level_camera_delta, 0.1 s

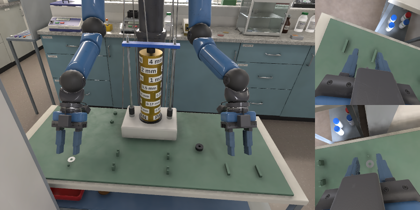R -278 489 461, -3 82 -58, -100 0 6, 42. L 268 464 445, 6 82 -57, -100 0 -10, 44. Base. Camera 547, 1 56 83, 100 -2 0

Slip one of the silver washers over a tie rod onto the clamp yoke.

R500501500 B500500500
